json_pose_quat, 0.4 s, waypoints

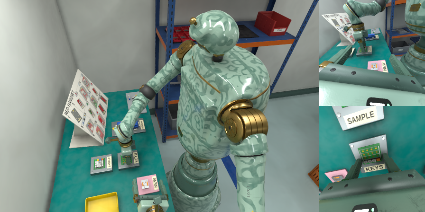R 410 -40 840, 0 0 -100, -5 -100 0, 64. L 345 179 944, -1 -99 -16, -93 7 -36, 110. Base. Camera 411 575 1748, -19 -71 -67, -97 25 2
{"right": {"position": [0.410, -0.040, 0.840], "rotation": [0.001, -1.000, 0.023, -0.002], "gripper": 0.064}, "left": {"position": [0.345, 0.179, 0.944], "rotation": [0.367, 0.426, -0.631, 0.534], "gripper": 0.110}, "base": [0.000, 0.000, 0.000]}

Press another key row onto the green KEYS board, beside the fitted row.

{"right": {"position": [0.405, -0.092, 0.873], "rotation": [0.002, -0.983, 0.169, -0.078]}}
